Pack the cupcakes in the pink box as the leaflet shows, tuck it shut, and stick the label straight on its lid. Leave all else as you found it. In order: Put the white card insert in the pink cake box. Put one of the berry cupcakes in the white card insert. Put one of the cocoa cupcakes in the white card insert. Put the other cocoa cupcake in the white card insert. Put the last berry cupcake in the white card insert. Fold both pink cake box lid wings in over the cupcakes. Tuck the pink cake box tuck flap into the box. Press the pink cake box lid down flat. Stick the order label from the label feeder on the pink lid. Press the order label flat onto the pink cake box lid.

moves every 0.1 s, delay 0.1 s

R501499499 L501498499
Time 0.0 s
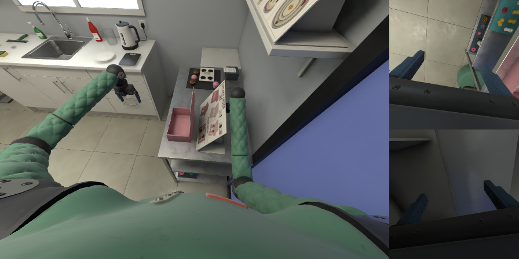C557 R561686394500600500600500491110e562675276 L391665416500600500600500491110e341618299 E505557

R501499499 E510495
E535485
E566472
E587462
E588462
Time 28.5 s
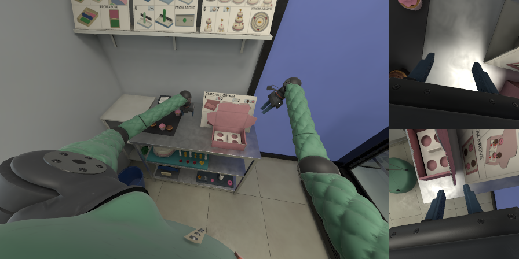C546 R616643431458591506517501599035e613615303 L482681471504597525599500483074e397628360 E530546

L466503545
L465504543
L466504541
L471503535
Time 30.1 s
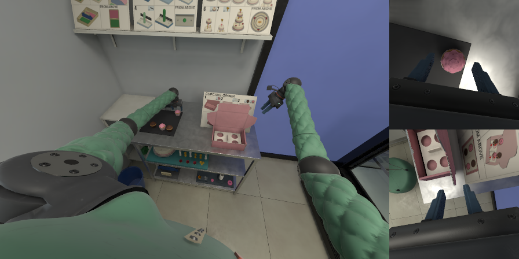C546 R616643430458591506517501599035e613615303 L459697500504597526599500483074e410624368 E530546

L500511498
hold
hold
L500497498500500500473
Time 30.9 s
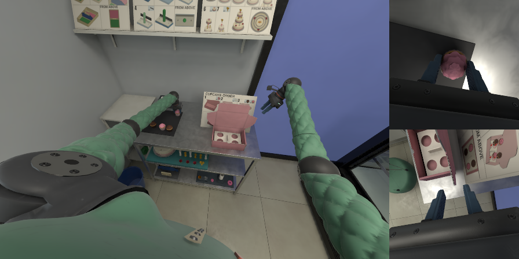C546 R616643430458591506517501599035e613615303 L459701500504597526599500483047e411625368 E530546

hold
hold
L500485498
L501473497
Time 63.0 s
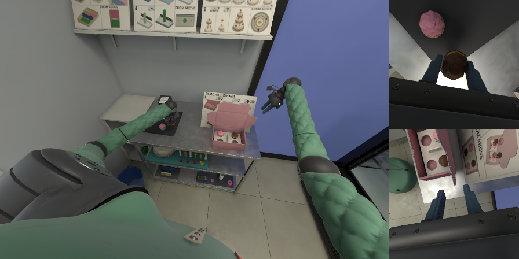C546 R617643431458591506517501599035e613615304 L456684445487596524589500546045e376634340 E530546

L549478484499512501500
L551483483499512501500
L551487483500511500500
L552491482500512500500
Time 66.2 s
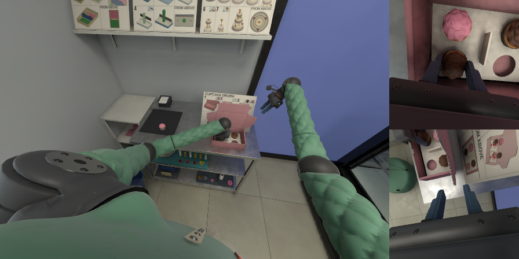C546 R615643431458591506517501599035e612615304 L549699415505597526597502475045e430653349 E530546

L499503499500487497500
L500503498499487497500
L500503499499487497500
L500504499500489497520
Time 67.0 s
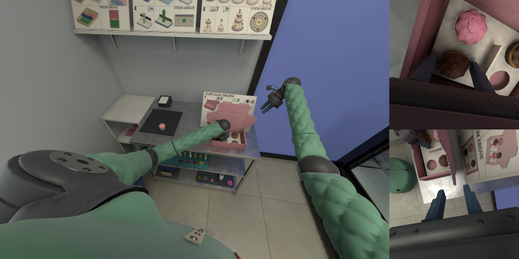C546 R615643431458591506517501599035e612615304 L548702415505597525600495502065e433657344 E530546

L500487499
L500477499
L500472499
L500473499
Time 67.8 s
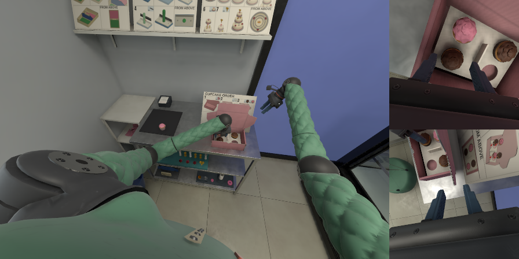C546 R615643431458591506517501599035e612615304 L548691415505597525600495502065e433655346 E530546

L500496499e505496505
L500487499
L498477499
L491469501
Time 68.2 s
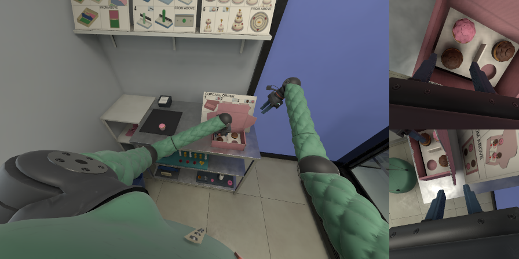C546 R615643431458591506517501599035e612615304 L548687415505597525600495502065e432654348 E530546

L481466505500501500500
L469469508500502501500
L458474511501502501503
L451483513500502501500e465485506
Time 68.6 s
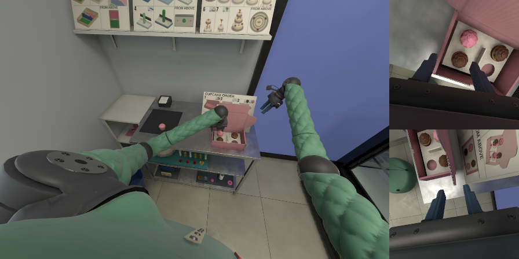C546 R615643431458591506517501599035e612615304 L536675419505596526600495500065e422650350 E530546

L448490515500502501500e462484504
L447497515500502501500
L449502514500503501500
L449504515
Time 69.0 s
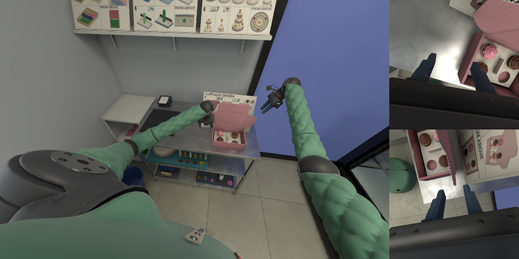C546 R616643431458591506517501599035e613615304 L515673426505597526600496496068e404643350 E530546

L448505516500502501503
L448506515500502501500
L448506515501502501500
L448507515501502501500
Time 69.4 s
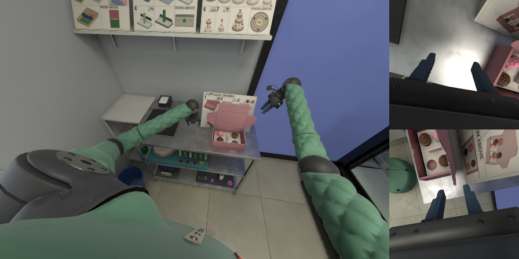C546 R616643431458591506517501599035e613615304 L493676433504597526600497493071e387637346 E530546

L448506516500503500503
L447505516500502500500e472481496
L448505515500502501500
L449504515500502501500
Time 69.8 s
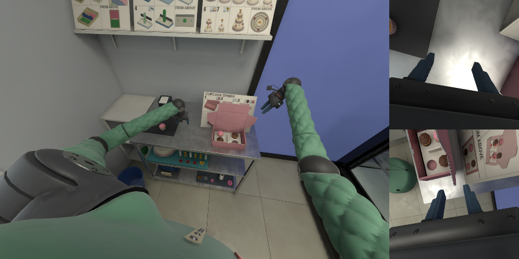C546 R616643431458591506517501599035e613615304 L471679440505597526599498490074e373628342 E530546

L448504516501502501500
L449505515501502501500
L448506514500502501500
L448506514500502501500
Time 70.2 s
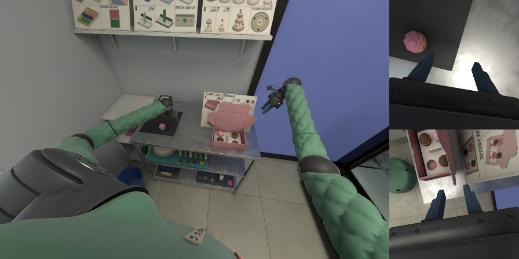C546 R617643431458591506517501599035e613615304 L450682447505597526599499487074e362620339 E530546

L450505514500502501500
L458504512501502501500
L469502508
L484500503
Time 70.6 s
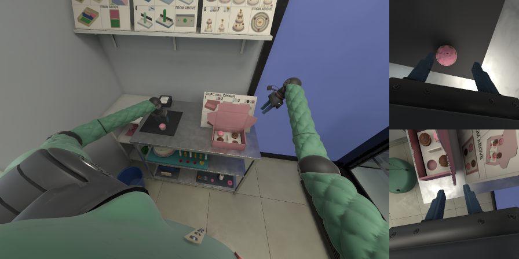C546 R617643431458591506517501599035e614615304 L432685453504596526599500484074e355614336 E530546

L495499500500500500500
hold
hold
L500507498
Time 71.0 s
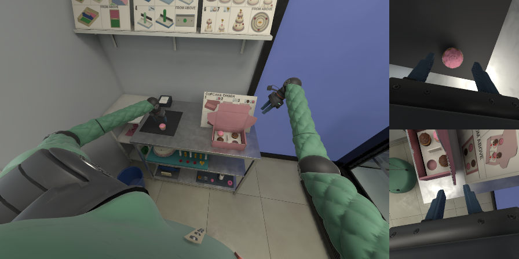C546 R617643431458591506517501599035e614615304 L431685453504596526599500484074e355613336 E530546

L500517498500501501500
L500525498
L500526499
L500525499
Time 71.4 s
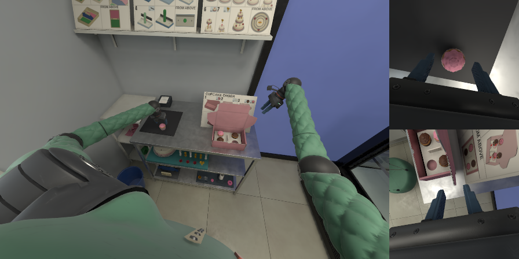C546 R617643431458591506517501599035e614615304 L431695453504597526599500483074e358618335 E530546

L500520499
L500511498
hold
hold
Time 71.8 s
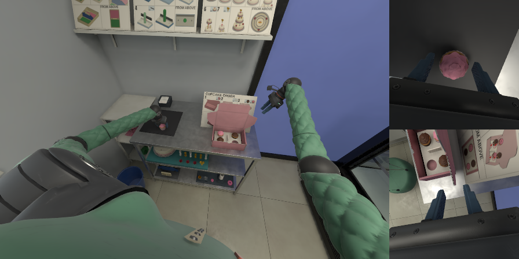C546 R617643431458591506517501599035e614615304 L431701453504597526599501483074e359621335 E530546

L500497499500500500473
hold
hold
hold
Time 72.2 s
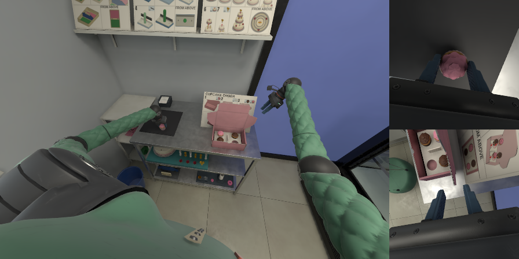C546 R617643431458591506517501599035e614615304 L431701453504597525599500483047e360621335 E530546

L499498498500500500497
hold
hold
hold
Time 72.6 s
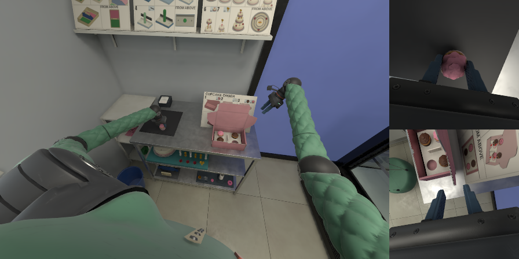C546 R617643431458591506517501599035e614615304 L431701453504597525599500483045e359621335 E530546

L501486498
L503473498
L511462496500500500503
L522458492
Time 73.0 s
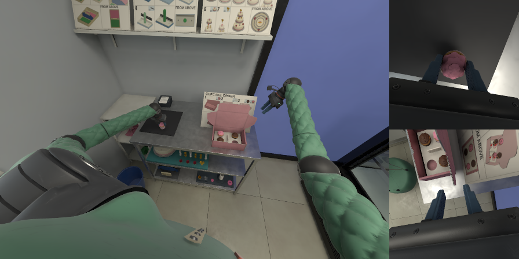C546 R617643431458591506517501599035e614615304 L433692453504597525599500483048e358618336 E530546

L535462488500501500500
L545468485500501500497
L551477483500502500500
L554484483500502501496
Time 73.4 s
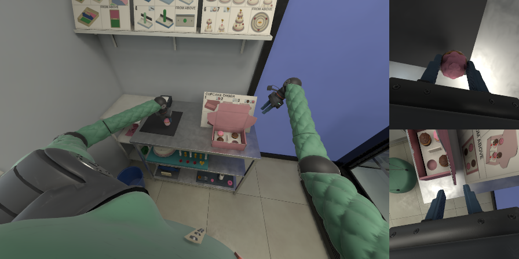C546 R617643431458591506517501599035e614615304 L450680447504597525598501481045e362619339 E530546

L554491482e533521516
L555494482501501500500
L556495482501502500500
L555495482500502500500
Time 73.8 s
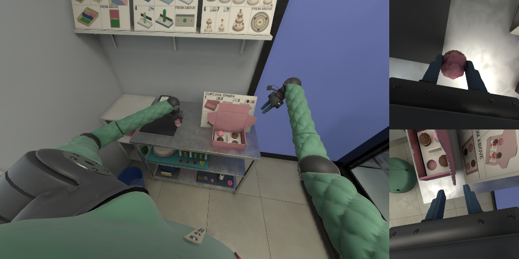C546 R616643431458591506517501599035e613615304 L473677440504596526598502479044e373627344 E530546

L556494482500502500503
L556494483500502500500
L556493483500502501500
L556492483
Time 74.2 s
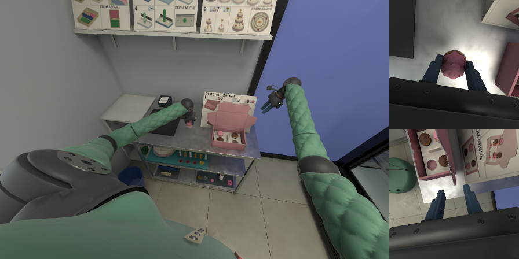C546 R616643431458591506517501599035e613615304 L496676434504597526597502476044e389635349 E530546

L555492484500502500500
L556492483500502500500
L555492484501502500497
L556493483
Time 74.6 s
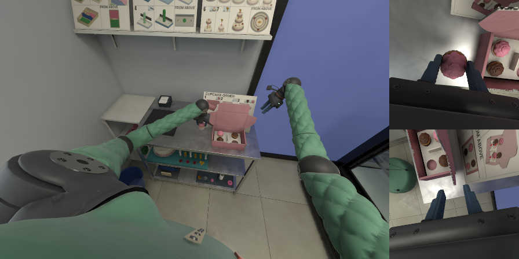C546 R616643431458591506517501599035e613615304 L519673427504597526596503474048e407641353 E530546

L556494483500501500500e553508512
L556495484500502501490
L556498484
L555501484500502500509
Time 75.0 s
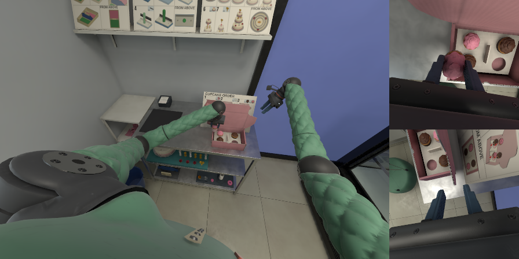C546 R616643431458591506517501599035e612615304 L542672421504597526596504472038e426645356 E530546

L556505482500502500500
L554509482
L552515483501502500500
L548521485501502500500e547503497
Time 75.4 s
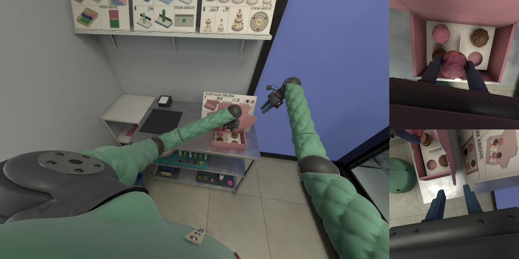C546 R615643431458591506517501599035e612615304 L564677415504597526595504470047e446648356 E530546

L538527487e538503496
L527530491500501500500
L514531493
L505526497
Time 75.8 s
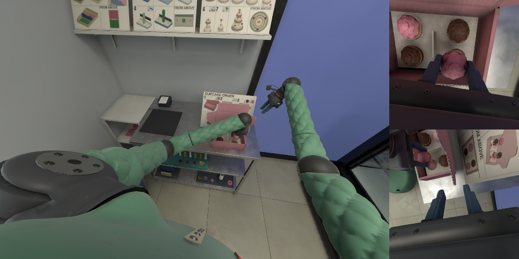C546 R615643431458591506517501599035e611615304 L576689411504597525595505468047e456650353 E530546

L500515498
hold
hold
hold
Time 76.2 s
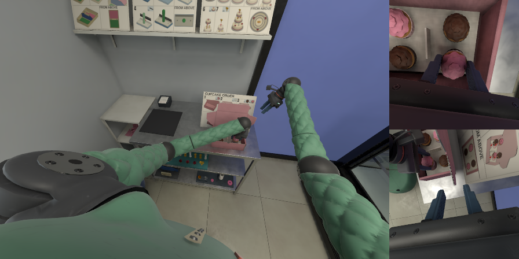C546 R615643431458591506517501599035e612615304 L577693411504597525595504468047e456651352 E530546

L502503499
L503508499
L502509499
L501507499501498499500
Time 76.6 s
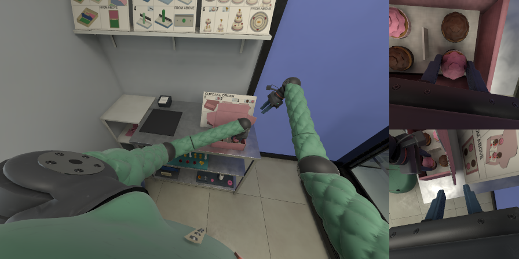C546 R615643431458591506517501599035e611615304 L577697411504597525595504468047e457652351 E530546

L500505499500495499500
L499503499500492498500
L499501499500489497500
L499502498500488497500
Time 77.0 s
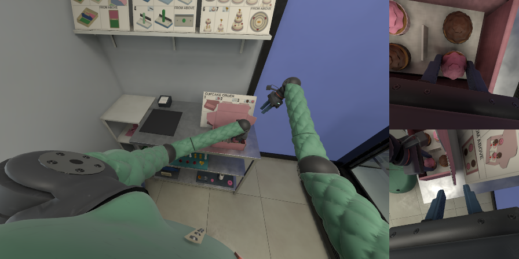C546 R615643431458591506517501599035e612615304 L577699411504597526598501478047e457654348 E530546

L500502499500488497500
L499504499500487497500
L499505499499487497500
L499505499499488497518
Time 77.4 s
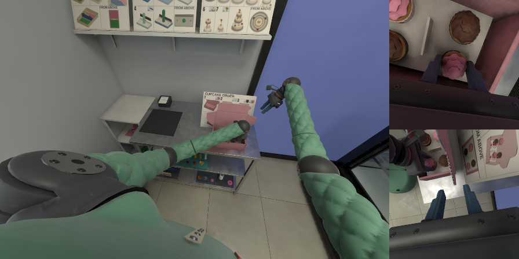C546 R615643431458591506517501599035e611615304 L577701411504597526600497497047e459657345 E530546

L500503499500493498500
hold
hold
L499496499e506495505
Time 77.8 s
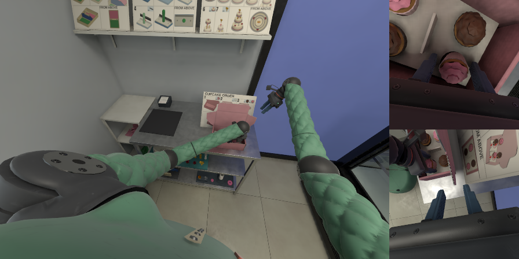C546 R615643431458591506517501599035e611615304 L577702411504597526600495503065e459658343 E530546

L500487499e505493507
L500477499
L500472498
L500473499
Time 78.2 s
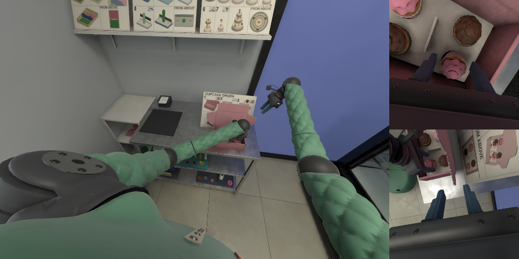C546 R615643431458591506517501599035e612615304 L576695411504597526600495503065e459657345 E530546

L501482499
hold
hold
hold
hold
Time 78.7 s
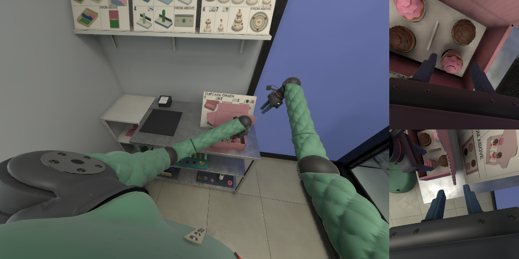C546 R615643431458591506517501599035e611615304 L577691411504597526600495503065e459656346 E530546

L499502496505503501500
L499507494509507503500
L499513493510508503500
L500516495508506503500
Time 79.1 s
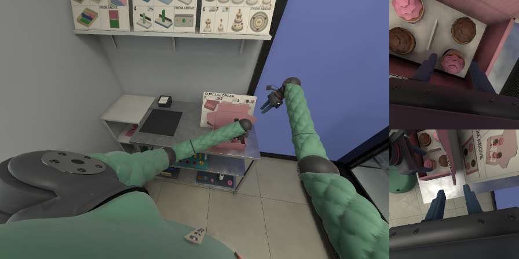C546 R615643431458591506517501599035e612615304 L577694410504594535600498495065e456656346 E530546

L500519497
L501516499
L500510499
L500503498
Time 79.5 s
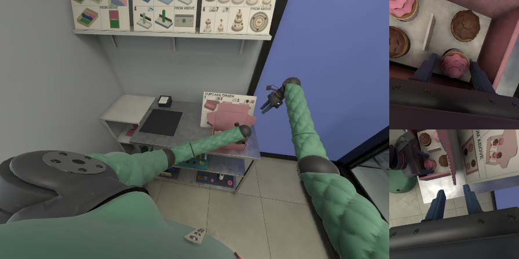C546 R615643431458591506517501599035e611615304 L577701409503593538600500492065e456658344 E530546

hold
L500498498500500500482
hold
hold
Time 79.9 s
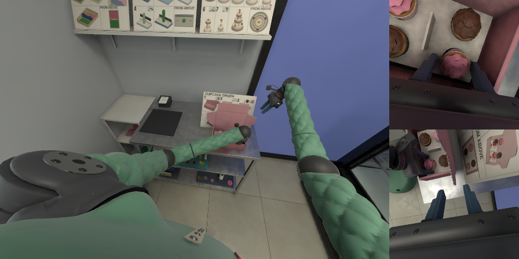C546 R615643431458591506517501599035e612615304 L577701409503593538600500492047e456658344 E530546

hold
L500499499500500500497
hold
L500498499499500500500
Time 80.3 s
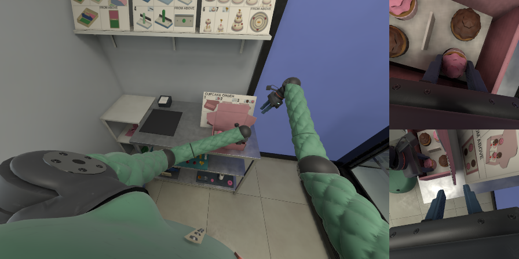C546 R615643431458591506517501599035e611615304 L577701409503593538600500492045e456658344 E530546

L500497499493500500500e511493507
L499495500485500501500
L499494501481500502500
L500494501481500502503
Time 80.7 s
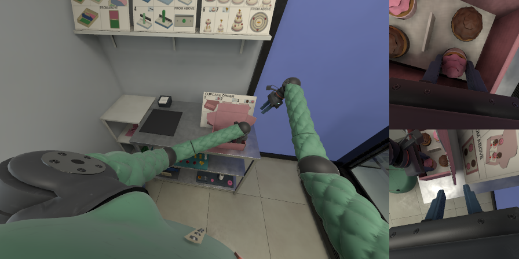C546 R615643431458591506517501599035e612615304 L576700410502598521600500492045e460655347 E530546

L500494500481500501500
L500493500482500501500
L499495499488502501500
L500497498495504501497
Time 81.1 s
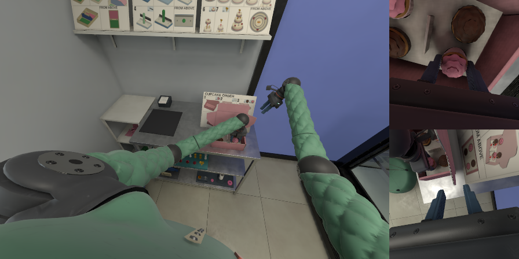C546 R615643431458591506517501599035e611615304 L576699410500600497600500491048e465653349 E530546

L500500498500508500500
L500501499501512500500
L500502500500516500500
L500501500500518500500
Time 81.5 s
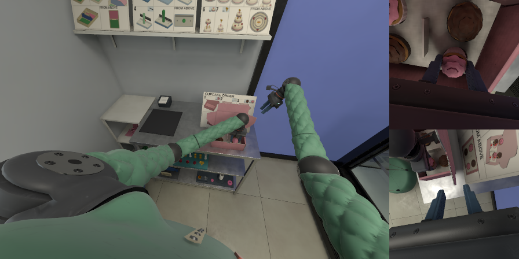C546 R615643431458591507517501599035e612615304 L576700410499600497597500475045e465651351 E530546

L500503499500519500500
L500504499500520500500
L500504499500520500500
L500504499500518500520
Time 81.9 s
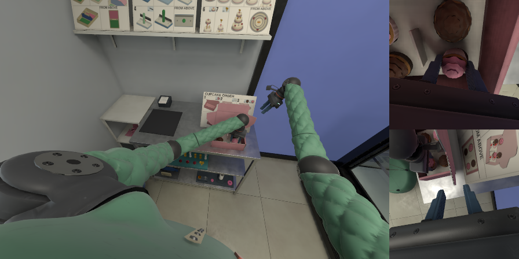C546 R615643431458591506517501599035e611615304 L576702410498600497586500449045e464649353 E530546

L500503498500512500500
hold
hold
L500497499
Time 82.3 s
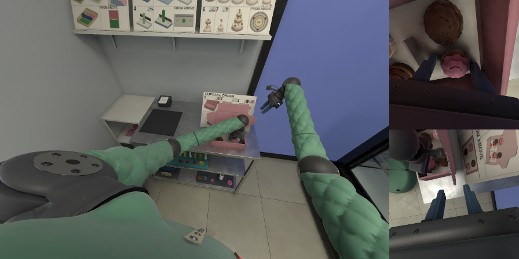C546 R615643431458591506517501599035e611615304 L576703410498600497580500440065e464648354 E530546

L500488499
L500477499
L500471499
L500473498e506490509
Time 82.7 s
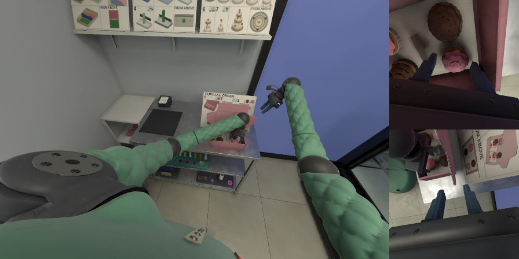C546 R615643431458591506517501599035e611615304 L576696410498600497580500440065e463647355 E530546

L500482499
hold
hold
L500499498
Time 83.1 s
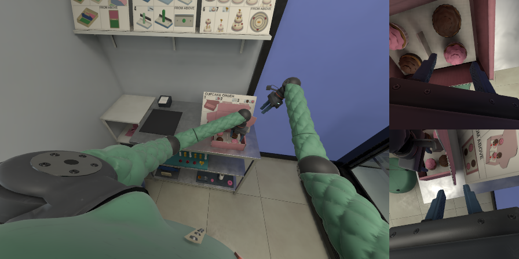C546 R615643431458591506517501599035e612615304 L576692410498600497580500440065e463645357 E530546

hold
hold
L500486499501501499500
L499473499501503497500
L496460501502507494500
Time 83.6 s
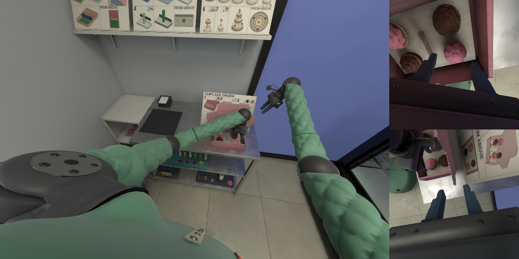C546 R615643431458591506517501599035e611615304 L576687410500600498579499439065e461645358 E530546

L491456502504512491494
L483456503505514489500
L477458504504514489489
L472461506504514489500
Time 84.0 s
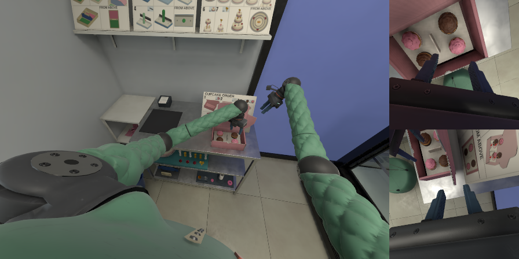C546 R615643431458591506517501599035e612615304 L570669412514599503566493425053e448642361 E530546

L469463507504515489495
L467468509504515489500
L466471512504515489495
L464475515504514489500
